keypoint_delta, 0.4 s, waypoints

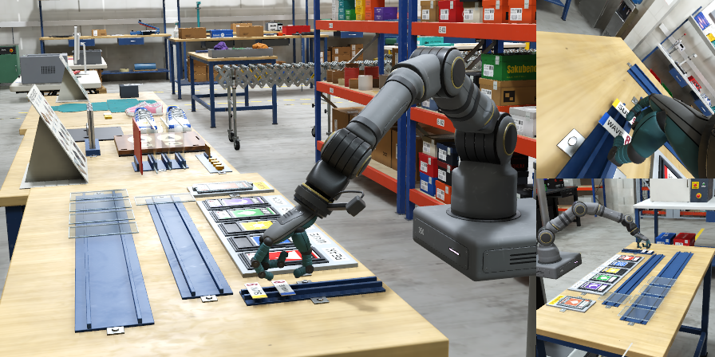R 14 405 1194, 0 100 0, -98 0 -22, 19, tips 14 17 91, 14 61 92, 5 36 62. Base. Camera 423, 0 20 98, 100 2 0

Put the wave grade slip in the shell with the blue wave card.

R500510500504500501495500499t500499500i500500500m500500500 B500500500
